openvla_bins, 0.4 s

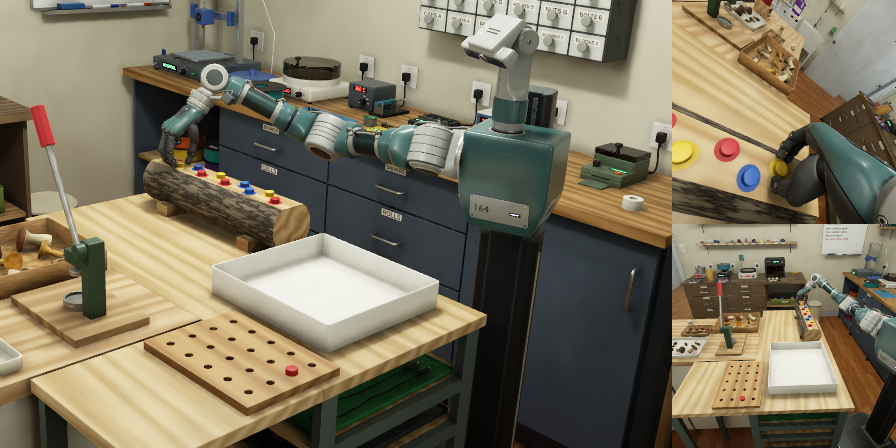R -389 -158 2304, -5 93 36, -80 18 -58, 25, tips 15 27 124, 24 66 125, 6 68 124, -10 42 58, -22 41 53. Base. Camera 800, 6 -94 -34

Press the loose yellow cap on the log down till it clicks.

141 115 133 128 128 128 89 128 127 128 128 129 129 128 128 129 128 128 130 128 128 130 128 128 128
